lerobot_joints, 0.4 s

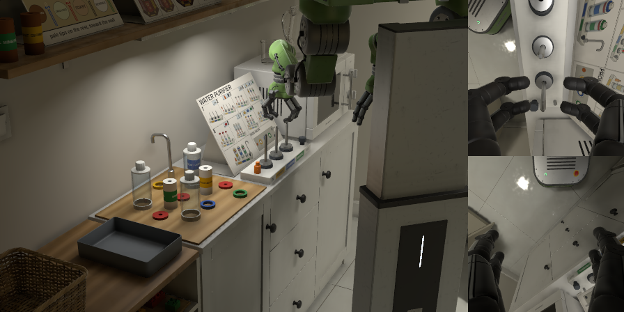R joints -13 -49 87 80 105 164 29, 366 -131 1031, 0 0 -100, 0 100 0, 126, tips 18 -74 147, 18 74 147, -18 74 147, -18 -74 147. L joints -8 29 33 37 138 122 10, 633 115 958, 1 0 -100, 72 69 1, 40, tips 19 28 130, 18 -28 130, -18 -29 131, -18 28 130. Torso joints 806. Base. Camera -1525 891 1749, 89 -25 -38, -27 -96 -1
{"right_j1.pos": -13.3, "right_j2.pos": -48.8, "right_j3.pos": 86.9, "right_j4.pos": 80.1, "right_j5.pos": 105.4, "right_j6.pos": 164.4, "right_j7.pos": 28.6, "right_grip.pos": 100, "right_thumb_x.pos": 18.4, "right_thumb_y.pos": -73.8, "right_thumb_z.pos": 146.7, "right_index_x.pos": 18.4, "right_index_y.pos": 73.6, "right_index_z.pos": 146.7, "right_middle_x.pos": -18.4, "right_middle_y.pos": 73.6, "right_middle_z.pos": 146.7, "right_ring_x.pos": -18.4, "right_ring_y.pos": -73.6, "right_ring_z.pos": 146.7, "left_j1.pos": -8.5, "left_j2.pos": 28.8, "left_j3.pos": 33.3, "left_j4.pos": 37.1, "left_j5.pos": 138.0, "left_j6.pos": 122.1, "left_j7.pos": 10.1, "left_grip.pos": 32, "left_thumb_x.pos": 19.1, "left_thumb_y.pos": 28.5, "left_thumb_z.pos": 130.1, "left_index_x.pos": 18.4, "left_index_y.pos": -27.7, "left_index_z.pos": 130.3, "left_middle_x.pos": -18.4, "left_middle_y.pos": -28.5, "left_middle_z.pos": 130.6, "left_ring_x.pos": -18.4, "left_ring_y.pos": 27.9, "left_ring_z.pos": 130.2, "t1.pos": 805.8, "forward.pos": 0.0, "left.pos": 0.0, "turn_left.pos": 0.0}

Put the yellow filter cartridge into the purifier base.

{"right_j1.pos": -13.3, "right_j2.pos": -48.0, "right_j3.pos": 85.4, "right_j4.pos": 80.7, "right_j5.pos": 105.8, "right_j6.pos": 163.9, "right_j7.pos": 29.0, "right_grip.pos": 100, "right_thumb_x.pos": 18.4, "right_thumb_y.pos": -73.8, "right_thumb_z.pos": 146.7, "right_index_x.pos": 18.4, "right_index_y.pos": 73.6, "right_index_z.pos": 146.7, "right_middle_x.pos": -18.4, "right_middle_y.pos": 73.6, "right_middle_z.pos": 146.7, "right_ring_x.pos": -18.4, "right_ring_y.pos": -73.6, "right_ring_z.pos": 146.7, "left_j1.pos": -0.5, "left_j2.pos": 8.2, "left_j3.pos": 46.0, "left_j4.pos": 54.2, "left_j5.pos": 127.1, "left_j6.pos": 138.3, "left_j7.pos": 4.8, "left_grip.pos": 32, "left_thumb_x.pos": 19.0, "left_thumb_y.pos": 29.2, "left_thumb_z.pos": 130.1, "left_index_x.pos": 18.4, "left_index_y.pos": -27.8, "left_index_z.pos": 131.1, "left_middle_x.pos": -18.4, "left_middle_y.pos": -27.7, "left_middle_z.pos": 130.4, "left_ring_x.pos": -18.4, "left_ring_y.pos": 27.7, "left_ring_z.pos": 130.1, "t1.pos": 809.7, "forward.pos": 0.1, "left.pos": 0.0, "turn_left.pos": 0.0}
